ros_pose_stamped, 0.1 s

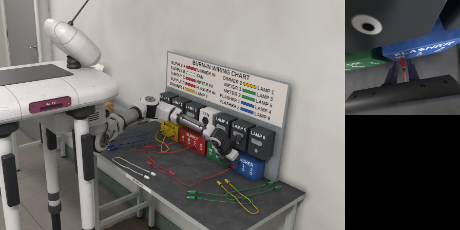R 871 -220 45, 57 2 -82, 2 -100 -1, 24. Camera -460 -1277 922, 62 70 -35, 76 -65 4
pose: {position: {x: 0.8708, y: -0.2202, z: 0.0451}, orientation: {x: -0.955, y: -0.007, z: -0.297, w: 0.007}}
gripper: {position: 0.0237}

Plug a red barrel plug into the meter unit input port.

pose: {position: {x: 0.8691, y: -0.2202, z: 0.0469}, orientation: {x: -0.954, y: -0.007, z: -0.299, w: 0.006}}
